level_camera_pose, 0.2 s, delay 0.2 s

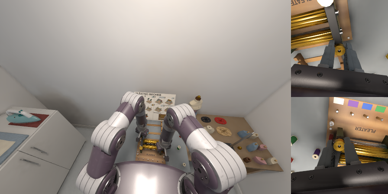R 124 809 255, 0 100 2, -97 1 -25, 25. L -26 810 362, -1 100 -1, -88 0 48, 24. Base. Camera 916, 0 69 72, 100 0 0
R531702314500600502403501475025 L493703341499600499412500548024 B500500500

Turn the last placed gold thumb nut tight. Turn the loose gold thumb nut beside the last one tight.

R531702314499600501423499564013 L494703341500600499489501599013
